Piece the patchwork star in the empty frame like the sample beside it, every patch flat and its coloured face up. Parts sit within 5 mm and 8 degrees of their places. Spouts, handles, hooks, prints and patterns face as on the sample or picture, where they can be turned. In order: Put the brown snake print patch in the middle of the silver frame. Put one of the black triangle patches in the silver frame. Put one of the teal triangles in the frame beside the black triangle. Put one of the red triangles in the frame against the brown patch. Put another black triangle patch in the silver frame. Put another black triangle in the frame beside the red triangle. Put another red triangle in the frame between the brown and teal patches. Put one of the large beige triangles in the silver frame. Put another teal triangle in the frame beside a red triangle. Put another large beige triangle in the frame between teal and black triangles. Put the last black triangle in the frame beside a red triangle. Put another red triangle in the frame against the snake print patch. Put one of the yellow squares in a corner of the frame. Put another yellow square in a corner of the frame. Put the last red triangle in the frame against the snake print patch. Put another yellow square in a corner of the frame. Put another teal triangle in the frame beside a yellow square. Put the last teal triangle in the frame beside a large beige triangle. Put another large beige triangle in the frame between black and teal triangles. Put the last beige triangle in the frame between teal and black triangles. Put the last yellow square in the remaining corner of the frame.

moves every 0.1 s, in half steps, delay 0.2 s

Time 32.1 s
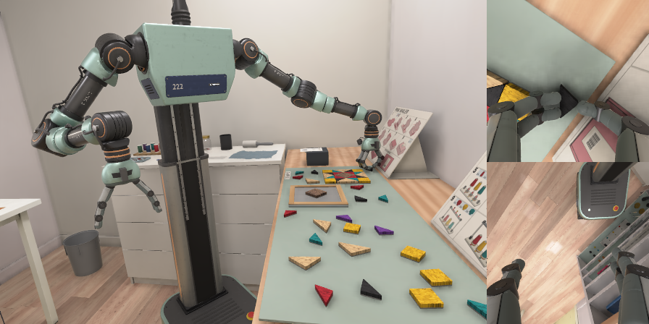C513 R418565418500600500583500556126t500425646i512574647m488574647e351515461 L638589557500600500596500529020t500521629i512483630m488484630e565500565

L498484502m500505498
L496478500500498500500i500506497
L493472493500494500500
L484470482500494500500
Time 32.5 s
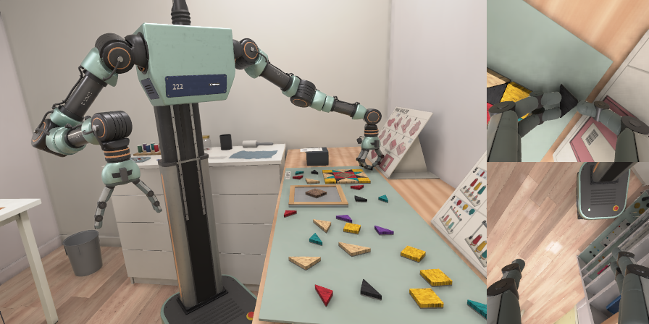C513 R418565418500600500583500556126t500425646i512574647m488574647e351515461 L638588557500600500596500529020t500521630i512483631m488484631e565499568

L469474469498494500500
L456478456498494500500
L441486442500494500500
L432494433500494500500
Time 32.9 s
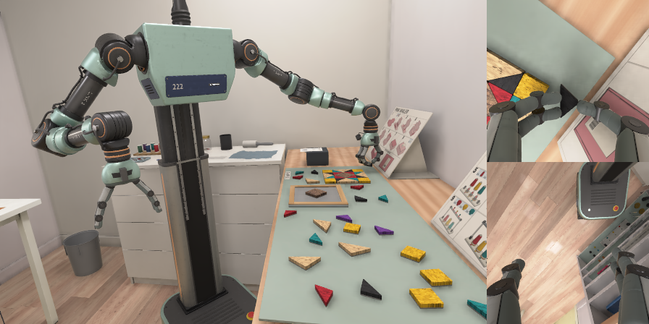C513 R418565418500600500583500556126t500425646i512574647m488574647e351515461 L635583553500600500594500533020t500521630i512484631m488484631e563495575

L426496431500494500500
L420498430498494502500
L418498432498492502500
L420498434
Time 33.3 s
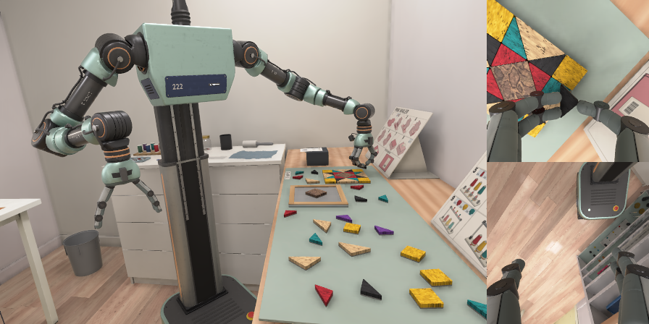C513 R418565418500600500583500556126t500425646i512574647m488574647e351515461 L622581540501600500593499537020t500521630i512484631m488484631e561492582

L416498436500494500500
L413498439500494500500
L411498443500492500500
L409498443500494502500
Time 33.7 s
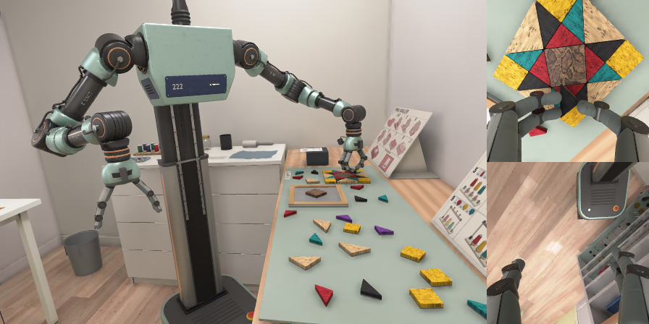C513 R418565418500600500583500556126t500425646i512574647m488574647e351515461 L605581526501600500591499541020t500521630i512484631m488484631e557495584

L411498447500494502500
L408498449498494500500
L408498453498494500500
L404498457500494502500
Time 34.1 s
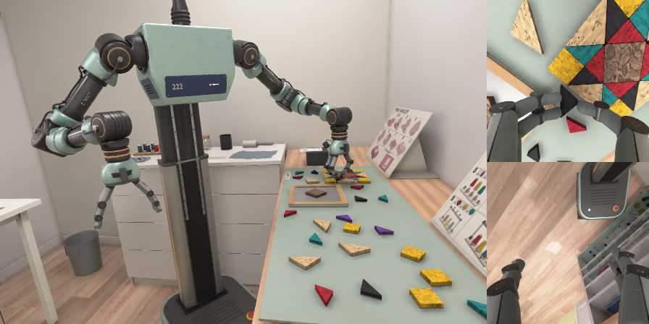C513 R418565418500600500583500556126t500425646i512574647m488574647e351515461 L586581514500600500589500546020t500521630i512484631m488484631e550506582

L406498459500494502500
L405498461500494500500
L409500467500494500500
L422502474500494500500
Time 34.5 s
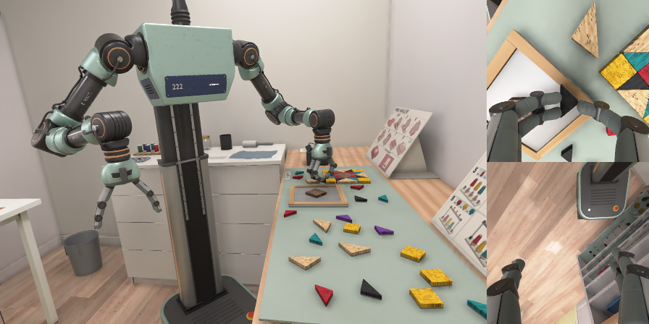C513 R418565418500600500583500556126t500425646i512574647m488574647e351515461 L570581506500600500587500549020t500521630i512484631m488484631e535519578

L439504482500494500500
L459504488m500504499
L476504494
L490504497
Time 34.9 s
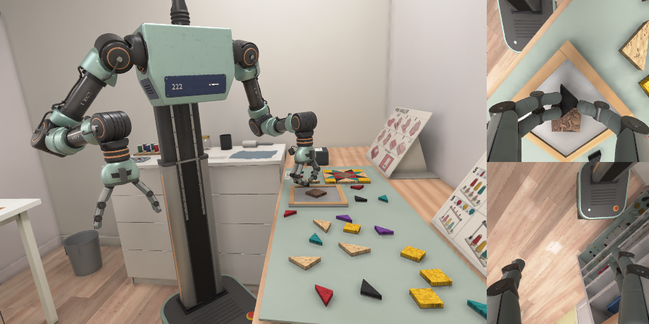C513 R418565418500600500583500556126t500425646i512574647m488574647e351515461 L551581499501600500584500554020t500521630i512484631m488484631e516530570

hold
hold
L500500502
hold
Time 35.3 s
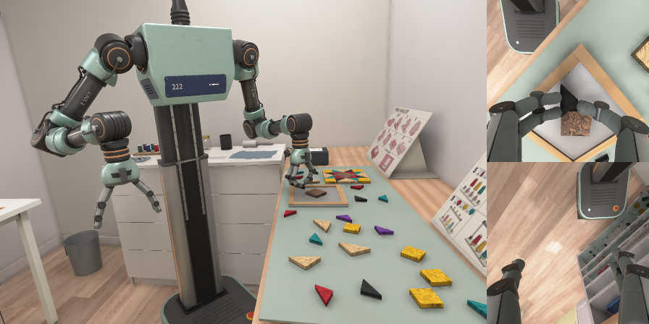C513 R418565418500600500583500556126t500425646i512574647m488574647e351515461 L547582497500600500584500554020t500521630i512484631m488484631e510531568

hold
hold
hold
hold
hold
L500500502
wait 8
L500502502
L500506502
L500510502
L500510502
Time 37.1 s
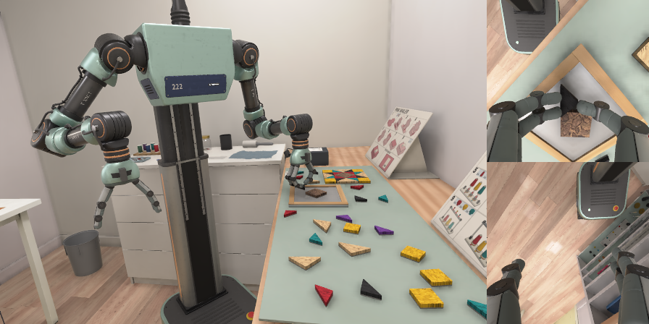C513 R418565418500600500583500556126t500425646i512574647m488574647e351515461 L547583497500600500584500554020t500521630i512484631m488484631e510531568

L498512502
L498512502
L500508502
L500504502t500495497i500504498m500503498
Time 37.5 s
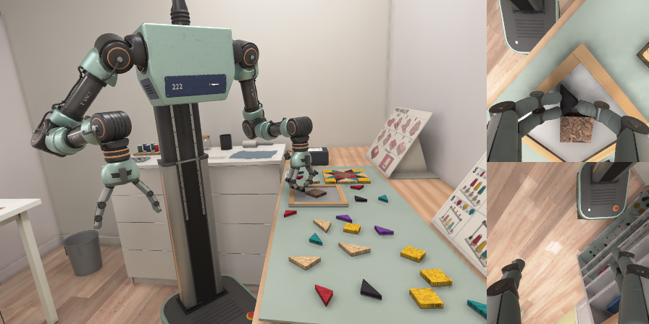C513 R418565418500600500583500556126t500425646i512574647m488574647e351515461 L547585498500600500584500554020t500521630i512484631m488484631e510531568

L500500500t500498499i500501499m500501499
Lt500501500i500499500m500499500
L500496502t500503500i500498500m500498500
Lt500504500i500496500m500496500
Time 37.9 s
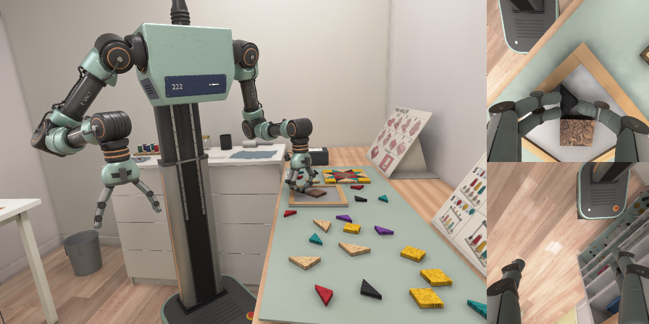C513 R418565418500600500583500556126t500425646i512574647m488574647e351515461 L547587498500600500584500554020t500521630i512483631m488484631e509531567

L500498502t500501500m500495500
hold
L500498500
L500486500502500502500
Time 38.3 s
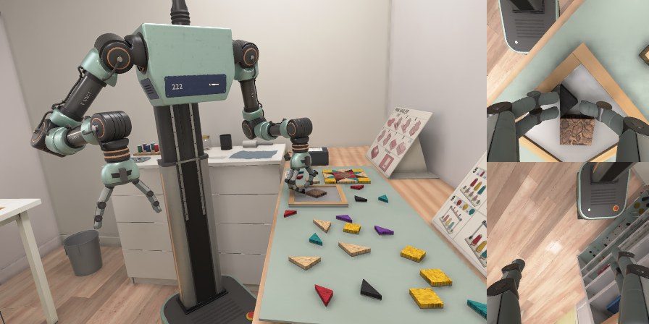C513 R418565418500600500583500556126t500425646i512574647m488574647e351515461 L547586498500600500584500554026t500523630i512480631m488480631e509531567

L504476500t500498499i500501500m500501499
L523478492500508500500
L546486482500520500500
L569494470500528500500m500501500
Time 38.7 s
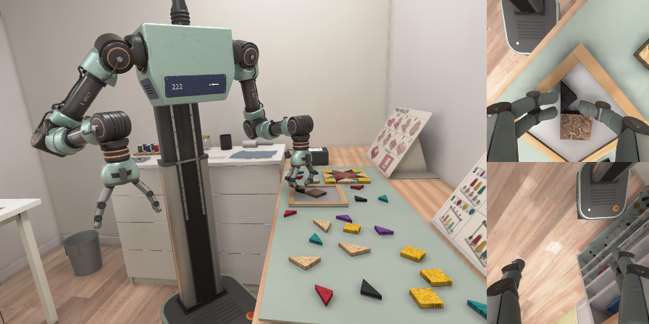C513 R418565418500600500583500556126t500425646i512574647m488574647e351515461 L548583497500600501584500554025t500522629i512480631m488479631e511531567

L588496462500534500500
L594498459500538500500
L594498459500538500500
L592498459498536500500
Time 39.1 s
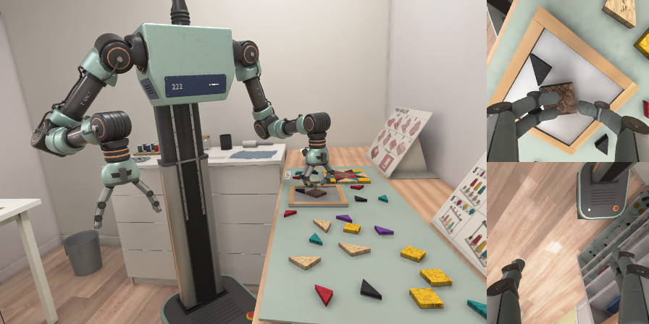C513 R418565418500600500583500556126t500425646i512574647m488574647e351515461 L564582491499600501594500534024t500521629i512480631m488480631e523531560

L592498461498536498500
L594498461500538498500
L594498459500538498500
L592498459500538500500
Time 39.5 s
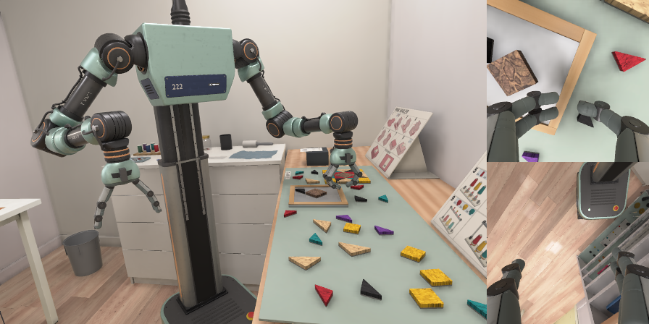C513 R418565418500600500583500556126t500425646i512574647m488574647e351515461 L583582482500600501600500508024t500521629i512480631m488480631e536529548

L590500460498538498500
L580506465498534498500
L565512472500528498500
L540510484500518498500
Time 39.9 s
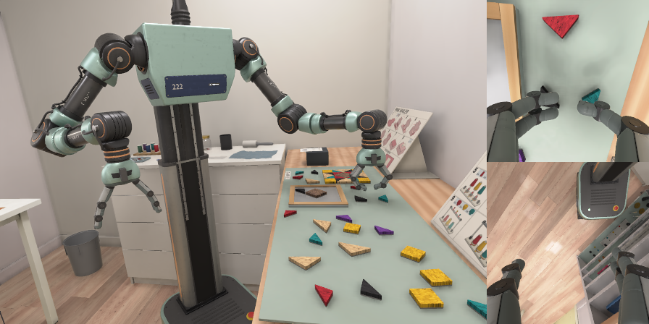C513 R418565418500600500583500556126t500425646i512574647m488574647e351515461 L601582474499600501599501484024t500521629i512480631m488480631e547522532

L517504494
L504502500
L500500504500500500500
hold
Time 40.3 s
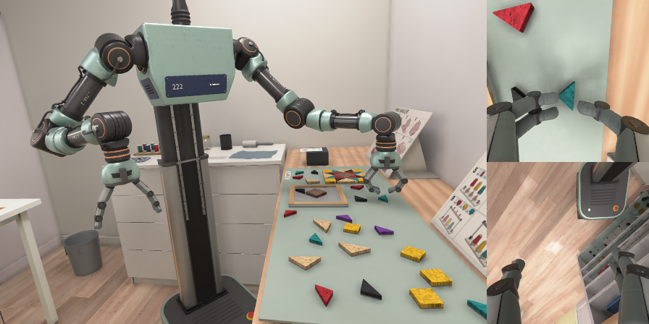C513 R418565418500600500583500556126t500425646i512574647m488574647e351515461 L610585469500600500595500470024t500521629i512480631m488480631e552517522

hold
L498508502
L498516502498502498500
L498520502
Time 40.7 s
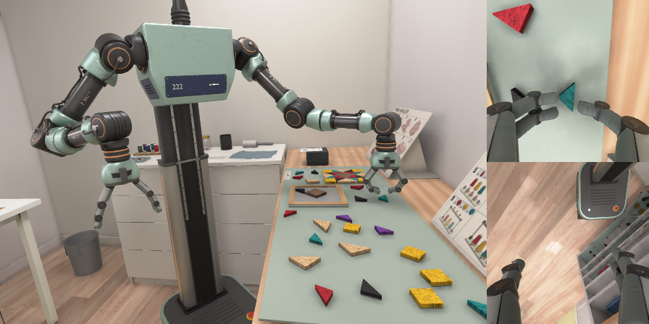C513 R418565418500600500583500556126t500425646i512574647m488574647e351515461 L611585470500600501595501470024t500521629i512480631m488480631e552516522

L498518504500500500500t500496500i500504500m500504500
L500508502i500505500m500505500
Lt500496500i500505500m500505500
Lt500497500i500505500m500505500
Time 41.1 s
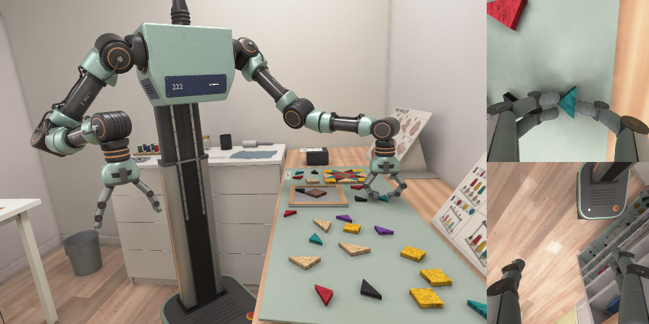C513 R418565418500600500583500556126t500425646i512574647m488574647e351515461 L610589470500600500595500470020t500519629i512482631m488482631e551517522

Lt500497500i500505500m500505500
Lt500501500i500501500m500501500
Lt500499499i500501499m500502499
Lt500497498i500503498m500503498
